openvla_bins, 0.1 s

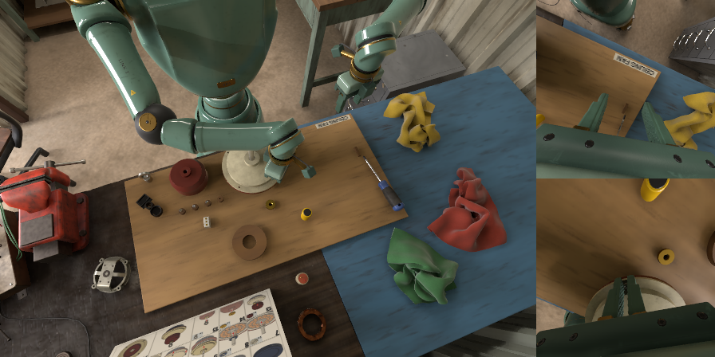R 34 -13 786, -1 38 92, -43 83 -35, 8. L 232 -216 768, 0 37 93, 87 -46 18, 54. Base. Camera 801, 0 -38 -93

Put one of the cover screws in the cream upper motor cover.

128 128 128 128 128 128 0 128 128 128 128 128 128 125 128 128 128
